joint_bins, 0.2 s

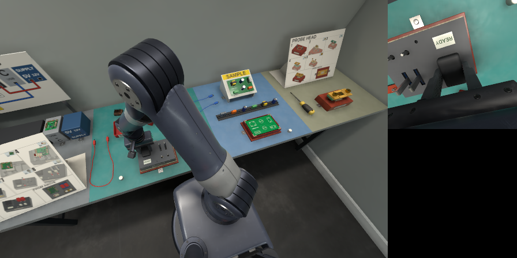R joints -40 42 98 0 39 39, 378 263 62, 0 0 -100, 0 100 0, 39. Torso joints 540. Base. Head -17 57. Camera 8 133 732, 52 -16 -84, -30 -95 0

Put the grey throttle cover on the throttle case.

128 128 128 128 128 127 117 128 128 128 128 128 128
